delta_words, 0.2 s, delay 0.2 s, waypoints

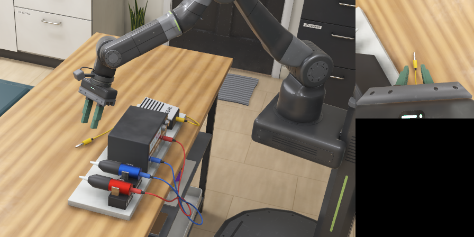R -194 889 1413, -22 94 -26, -75 0 66, 31. Base. Camera 962, 4 52 85, 100 -8 0

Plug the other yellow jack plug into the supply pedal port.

R left 3 down 7 near 1 tipaway 0 B500500500
